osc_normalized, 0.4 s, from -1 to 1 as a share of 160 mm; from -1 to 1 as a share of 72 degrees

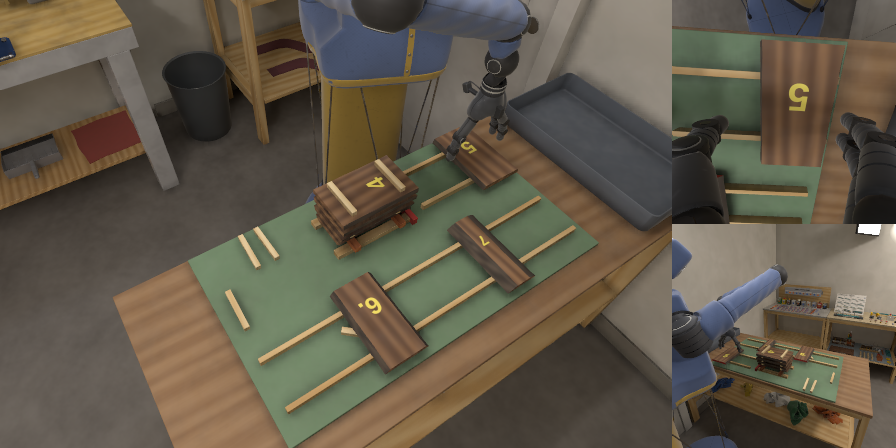R 407 204 101, 0 0 -100, -42 91 0, 148, tips 0 -86 177, 15 85 179, -15 85 179. Base. Camera 1326 -325 1032, -59 9 -80, 14 99 1

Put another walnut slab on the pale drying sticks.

[-0.045, 0.093, -0.113, 0.000, 0.000, 0.000, -0.95, 0.000, 0.000, 0.000, 0.000, 0.000, 0.000, 0.000, 0.000, 0.000, 0.000, 0.000, 0.000]
